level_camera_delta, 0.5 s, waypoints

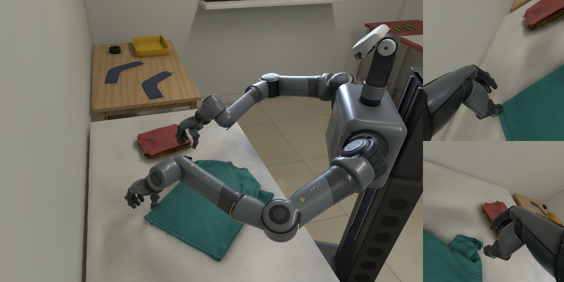R -80 778 1074, 1 100 1, -87 0 50, 40, tips 17 19 124, 26 75 125, 6 75 125, -15 75 121. L -210 835 798, -1 100 0, 86 1 -51, 38, tips 17 -19 124, 26 -74 125, 6 -74 124, -15 -74 121. Base. Camera 1671, 1 58 81, 100 -2 0

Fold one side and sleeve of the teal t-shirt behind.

R501530500500500500501t500500500i500501500m500500500r500500500 L507511498500500500489t500496500i500504500m500501501r500503500 B500500500
